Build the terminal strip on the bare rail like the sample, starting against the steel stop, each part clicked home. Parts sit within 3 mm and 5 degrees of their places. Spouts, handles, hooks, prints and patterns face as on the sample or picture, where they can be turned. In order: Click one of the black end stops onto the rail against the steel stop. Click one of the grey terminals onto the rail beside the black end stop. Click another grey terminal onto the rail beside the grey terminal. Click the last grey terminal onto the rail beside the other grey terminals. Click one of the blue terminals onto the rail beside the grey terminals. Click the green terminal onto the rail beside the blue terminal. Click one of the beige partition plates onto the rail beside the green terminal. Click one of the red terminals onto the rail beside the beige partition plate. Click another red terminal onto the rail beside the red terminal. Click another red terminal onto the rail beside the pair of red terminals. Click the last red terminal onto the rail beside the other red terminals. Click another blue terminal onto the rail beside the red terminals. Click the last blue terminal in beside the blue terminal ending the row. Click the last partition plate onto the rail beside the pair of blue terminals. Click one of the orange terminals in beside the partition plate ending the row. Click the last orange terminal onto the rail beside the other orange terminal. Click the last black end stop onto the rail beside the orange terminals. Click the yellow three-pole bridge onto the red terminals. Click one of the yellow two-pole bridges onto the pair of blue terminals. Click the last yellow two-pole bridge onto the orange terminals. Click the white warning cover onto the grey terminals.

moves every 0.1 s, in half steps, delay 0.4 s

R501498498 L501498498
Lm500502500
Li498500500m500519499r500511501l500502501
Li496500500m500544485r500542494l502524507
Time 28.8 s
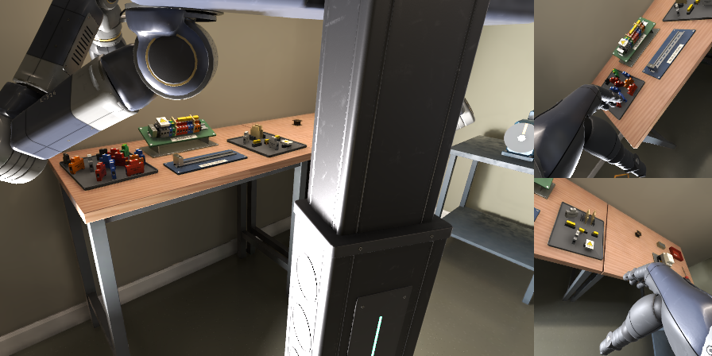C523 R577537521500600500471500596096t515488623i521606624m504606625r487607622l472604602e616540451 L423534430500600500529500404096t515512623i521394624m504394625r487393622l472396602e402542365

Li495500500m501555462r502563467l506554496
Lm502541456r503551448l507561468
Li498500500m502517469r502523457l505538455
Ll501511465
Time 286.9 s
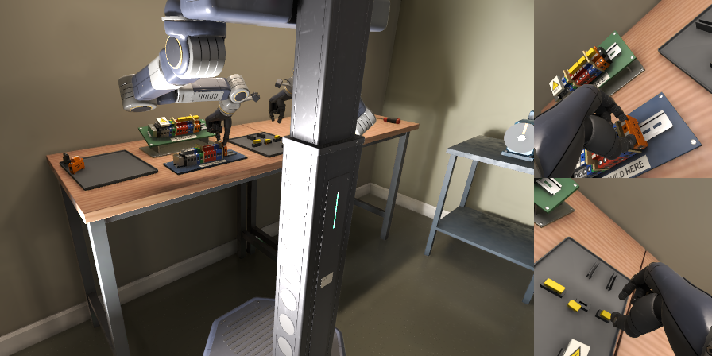C523 R513579599497600502433496574012t515528624i515565625m506543574r490540566l479539560e584564531 L460588542497600502564503423013t515473624i515435625m506456566r490458559l478460554e411538480

L498500496499500502500m500500497l500499498
L495502496495500506500t501485496i502514495m500500497r500499497l500499498
L495502496495500506500t501487497i502512496l500499498
L498504496t501489498i502511497m500499498
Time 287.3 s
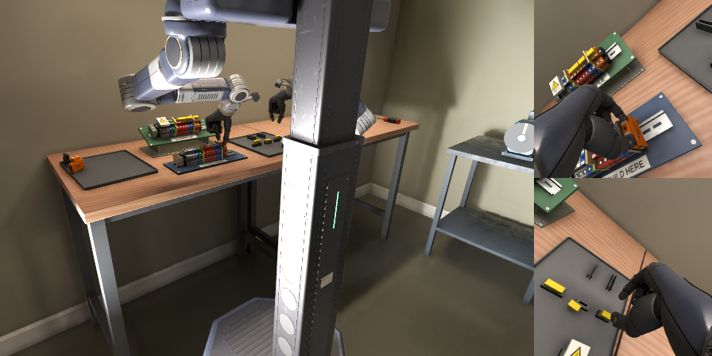C523 R513579599497600502433496574012t515528624i515565625m506543574r490540566l479539560e584564531 L460588541497600502564503423011t515472624i515436625m506456568r490459560l478459554e411538480

L498506496t501490498i502510498r499499499l500500499
L498510496500500500500i501509498m500499499
L498514496t501492498i501507498
L500522497t500494499i500506499
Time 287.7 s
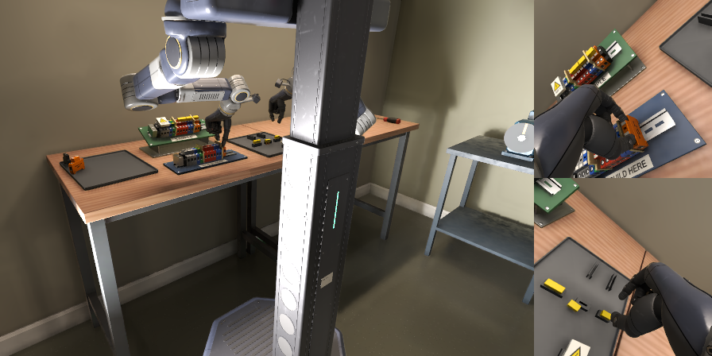C523 R513579599497600502433496574012t515528624i515565625m506543574r490540566l479539560e584564531 L460589541494600500564503423011t515472624i515437625m507456564r490458557l478458552e412538481

L500532497t500496499i500504499m500501502r500501502l501501501
L498540496i501505498m500501503l501501502
L495546496i501506498r500501502e502510497
L495548496t502492499i502511497
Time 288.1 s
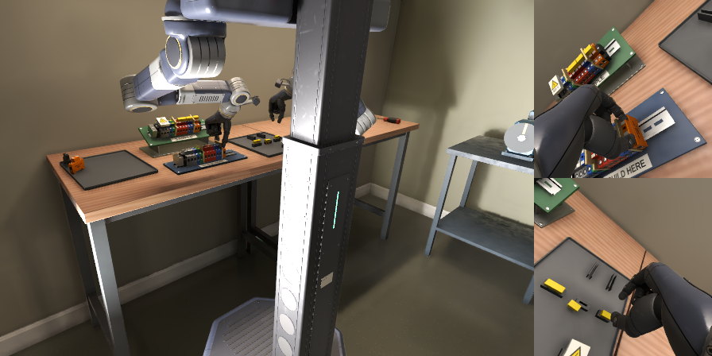C523 R513579599497600502433496574012t515528624i515565625m506543574r490540566l479539560e584564531 L459591541494600500564504423012t515472624i515436625m507455563r489457556l478458551e412539480

L495538496t503486497i503517495
L495520496t504480495i504522493m500500499r500500499l500500499
L495506496m500499498r500499498l500499499
L498494496t503480495l500499498
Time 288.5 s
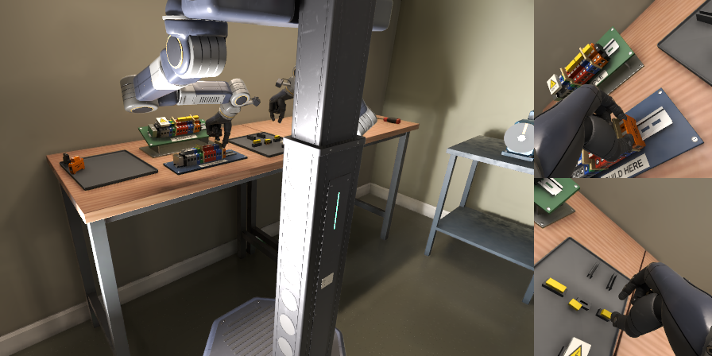C523 R514579598497600503433496574012t515528624i515565625m506543574r490540566l479539560e583563531 L460591541495600501564504423012t513472623i515435625m507456566r490458558l478459553e412539480

L498490496m500499498r500499498
L499490494
Lt501483495i502517494
L500494497t500487497i501513496
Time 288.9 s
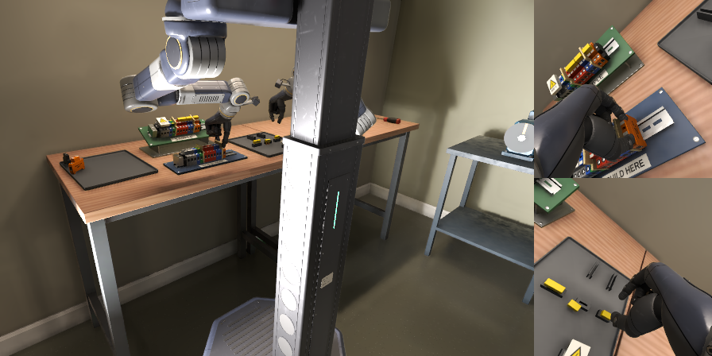C523 R513580599497600502433496574012t515528624i515565625m506543574r490540566l479539560e584564532 L459591541495600499564502423011t515472623i516437625m507455564r490458557l478459552e412539480

Lt499491498i500510497
Lt500495499i500505499
L500492497t500499500i501500500
Lt500501500i501499500
L500492497t500502500i500498500
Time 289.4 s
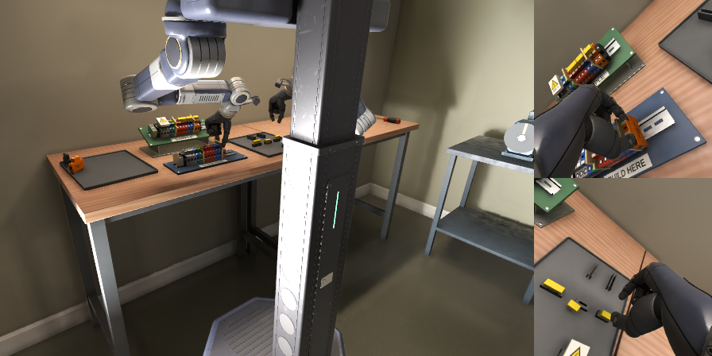C523 R513579599497600502433496574012t515528624i515565625m506543574r490540566l479539560e584564531 L459590541494600499564503423012t516472624i516436625m507455563r490457556l478458551e412539480

L500486497t500503500i500497500
L500474497t500506500i500493500m500501503r500501502l500501501
L486468489i500494500m500501506r500500504l501503503e484480495
L463466479500502500500t500503500i499496500r500501504l500501504
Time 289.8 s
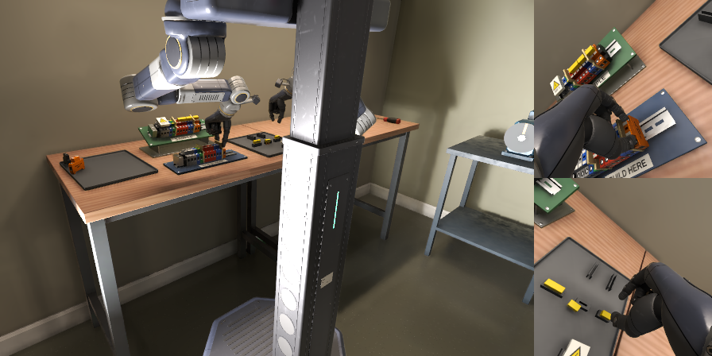C523 R513579599497600502433496574012t515528624i515565625m506543574r490540566l479539560e584564531 L459589541494600499564503423015t515474625i516434626m507455563r490457556l478458551e412538481

L436474469500506500500m500500506r500502506l501501503
L416484459500510500500m500500505r500502505e435484413
L403494452500512500500m500501505r500501504l500499503e432480391
L402498451501516498500l500500503e440480374
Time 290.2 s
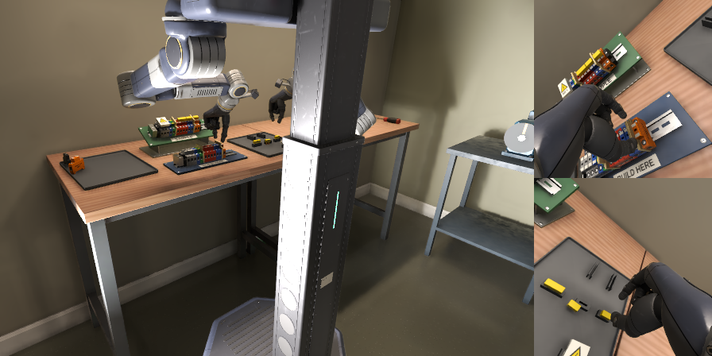C523 R513579599497600502433496574012t515528624i515565625m506543574r490540566l479539560e584564531 L457584540494600499564503423023t515479625i516428626m507456567r490458559l478460553e410536480

L401500452501518498500r500500502l500500503e451478365
L401500452501522498500e466472359
L401500452501526498500e480466357
L401498452501530498500l501500501e494456368
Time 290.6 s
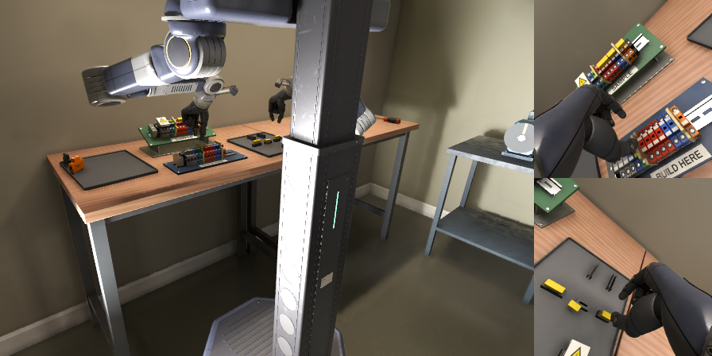C523 R513579599497600502433496574012t515528624i515565625m506543574r490540566l479539560e584563531 L438581531494600500557503418023t515480625i515427626m507457573r490460564l478460557e397532463

L399498454501532498500e504444382
L400500457501532498500
L402500461501530498500
L407498464501530498500
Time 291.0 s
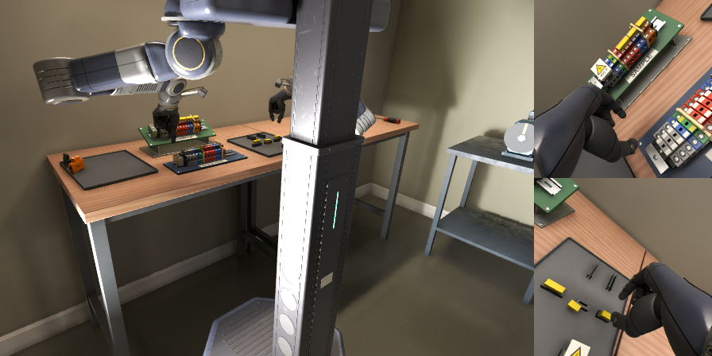C523 R513579599497600502433496574012t515528624i515565625m506543574r490540566l479539560e584564531 L417581521496600502542503409023t515480625i515427626m507457574r490460566l478461559e389526432

L407496467501528498500
L406498469501526498500
L404498468501526498500
L403500466501524498500
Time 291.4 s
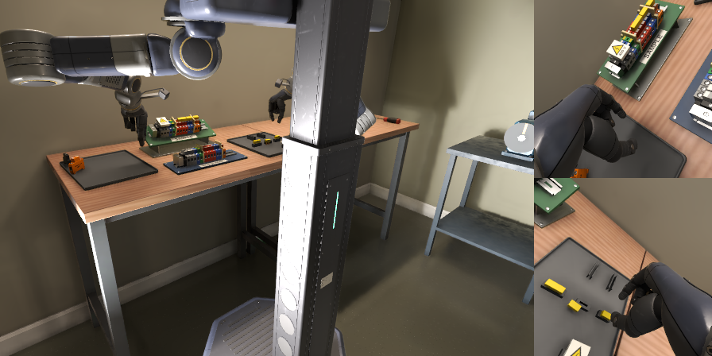C523 R513579598497600502433496574012t515528624i515565625m506543574r490540566l479539560e584564531 L395581512497600503520503402023t515480625i515427626m507457574r490460566l479461559e391513411

L404500465501522498500
L407502467500518500500e496526522
L413504469500514500500e490514533
L426508475499510502500
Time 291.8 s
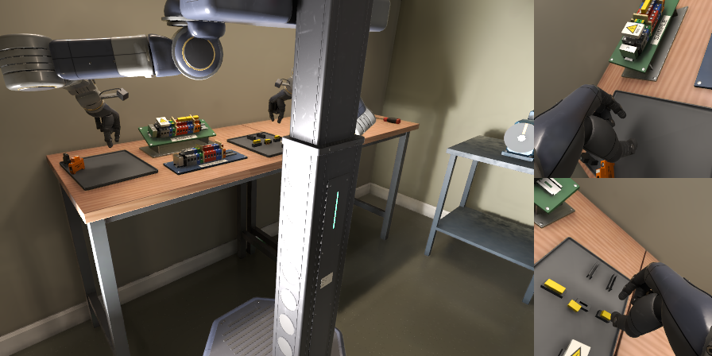C523 R513579599497600502433496574012t515528624i515565625m506543574r490540566l479539560e584564531 L373581505500600504501504400023t515480625i515427626m507457574r490460566l479461559e393515405

L447516480499506502500
L471518488
L488514493
L497508498
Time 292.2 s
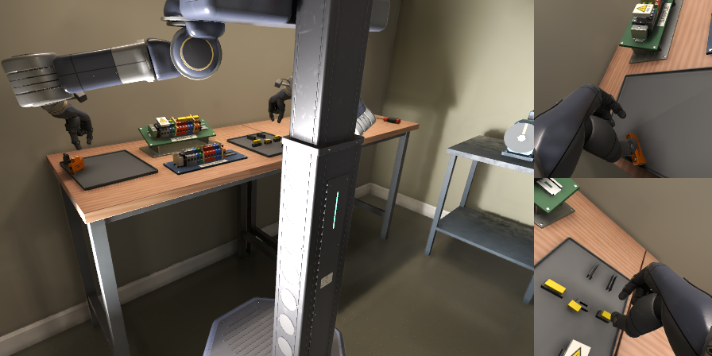C523 R513579599497600502433496574012t515528624i515565625m506543574r490540566l479539560e584564531 L353582499501600504489504401023t515480625i515427626m507457574r490460566l479461559e392522409

hold
hold
hold
hold
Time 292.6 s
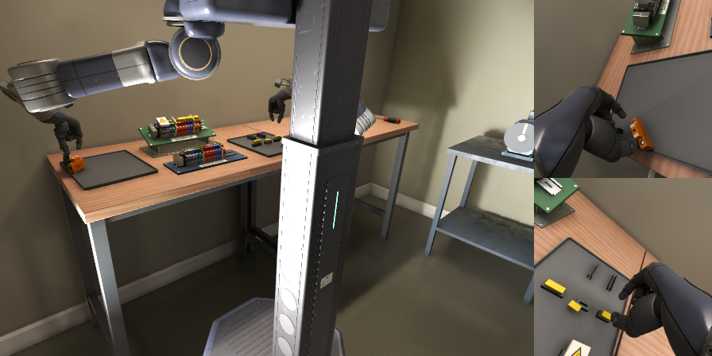C523 R513579599497600502433496574012t515528624i515565625m506543574r490540566l479539560e584564531 L348585497501600504487504401023t515480625i515427626m507457574r490460566l479461559e392525413

hold
L503496500
hold
L503498500
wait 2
L504508498500502500500
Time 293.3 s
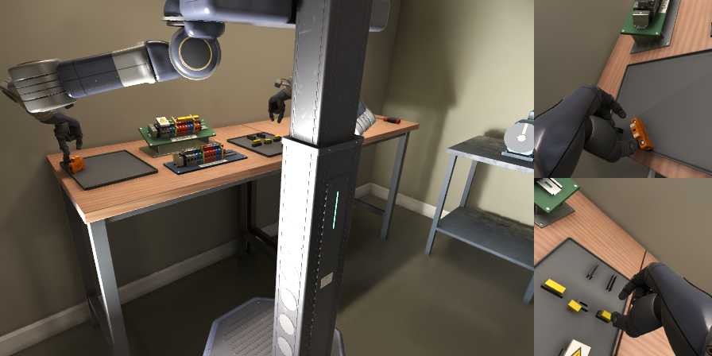C523 R513579598497600502433496574012t515528624i515565625m506543574r490540566l479539560e584564531 L347585497501600504487504401023t515480625i515427626m507457574r490460566l479461559e392525413

L504516498
L503524500500502500500
L501526498t500495500i500506500
L501522498t500494500
L503512500i500507500e499502504
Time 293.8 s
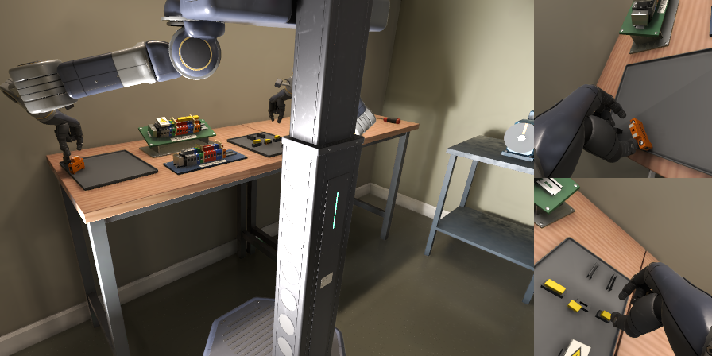C523 R513579598497600502433496574012t515528624i515565625m506543574r490540566l479539560e584564531 L348587497501600504486504401023t515480625i515427626m507457574r490460566l479461559e392525413

L503504500t500495500e498496503
L501500498t500495499i500507498m500500499r500500499
Lt500489497i501513496m500500497r500500497l500500497
Li501511497
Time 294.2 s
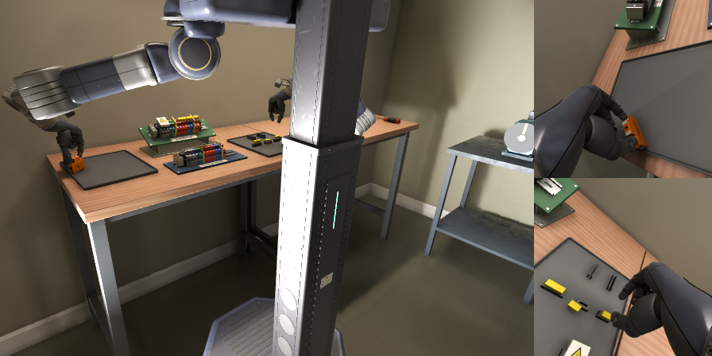C523 R513579599497600502433496574012t515528624i515565625m506543574r490540566l479539560e584564531 L348592497501600504486504401016t515475625i515432626m507457574r490460566l479461559e392529414

L501496498m500500497r500500497
L501486498t501489497i502511497m500500497r500500497l501499498
L503472500m500500497l501499498
L503446500t501491498i502510497m500500497r500500497l501499498
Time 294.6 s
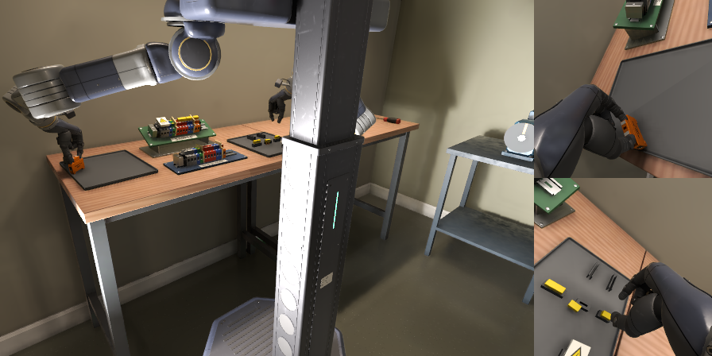C523 R513579599497600502433496574012t515528624i515565625m506543574r490540566l479539560e584564531 L348592497501600503486504401011t515472624i515436625m507457572r490460564l479460558e392528414

L507426500m500500497r500500497l500500498e496464489
L527420508i501509497m500500497l500500498e497454480
L551430516500496500500t501491498m500500497r500499497l500500498e502460474
L578454523500492500500i501508498m500500497l500499498e507466468
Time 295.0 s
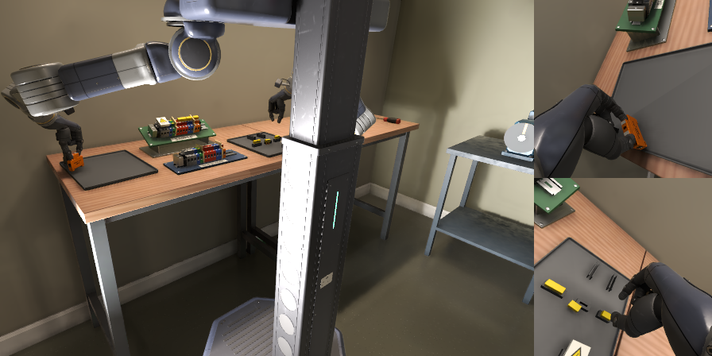C523 R513579599497600502433496574012t515528624i515565625m506543574r490540566l479539560e584564531 L348588497501600503486503401011t515472624i515436625m507457569r490460561l479460555e392527414

L594474528500490500500t501489497i501510497m500499498e509470469
L601490532500488500500t501488497i502512497r500499499l500499499e506472479
L605494534501484498500m500499499e502464491
L605500534501478498500r499499499e498452503
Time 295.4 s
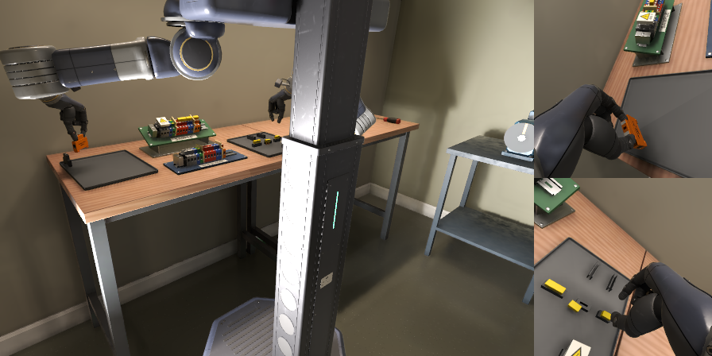C523 R513579599497600502433496574012t515528624i515565625m506543574r490540566l479539560e584564531 L355573499500600503488503401011t515472624i515436625m507457565r490459558l479459552e392519409

L603500533500476500500t501489497i501511497r499499499e494436518
L601498532500474500500t501491498i501510497e491432538
L599498532501472498500t501492498i501508498e488468539
L597498534501470498500t500493498i501507498r500499500e484504551
